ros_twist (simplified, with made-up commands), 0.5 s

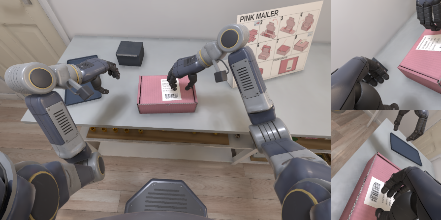R 483 -34 125, 6 2 -100, 3 100 2, 30, tips 15 24 124, 21 69 125, 4 69 126, -13 70 121, -28 72 109. L 460 218 157, 25 -12 -96, -87 41 -28, 50, tips 15 -14 124, 21 -79 126, 4 -79 125, -12 -80 122, -27 -82 109. Base. Camera 102 5 564, 53 3 -85, 5 -100 0

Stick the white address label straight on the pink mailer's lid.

right_twist: {linear: {x: 0.014, y: -0.199, z: 0.045}, angular: {x: 0.10, y: 0.07, z: -0.31}}
right_gripper: {position: 0.030}
right_thumb: {thumb_x: 0.000, thumb_y: 0.000, thumb_z: 0.000}
right_index: {index_x: 0.000, index_y: 0.000, index_z: 0.000}
right_middle: {middle_x: 0.000, middle_y: 0.000, middle_z: 0.000}
right_ring: {ring_x: 0.000, ring_y: 0.000, ring_z: 0.000}
right_little: {little_x: 0.000, little_y: 0.000, little_z: 0.000}
left_twist: {linear: {x: 0.000, y: -0.001, z: 0.000}, angular: {x: 0.00, y: 0.00, z: 0.00}}
left_gripper: {position: 0.050}
left_thumb: {thumb_x: 0.000, thumb_y: 0.000, thumb_z: 0.000}
left_index: {index_x: 0.000, index_y: 0.000, index_z: 0.000}
left_middle: {middle_x: 0.000, middle_y: 0.000, middle_z: 0.000}
left_ring: {ring_x: 0.000, ring_y: 0.000, ring_z: 0.000}
left_little: {little_x: 0.000, little_y: 0.000, little_z: 0.000}
cmd_vel: {linear: {x: 0.000, y: 0.000}, angular: {z: 0.000}}
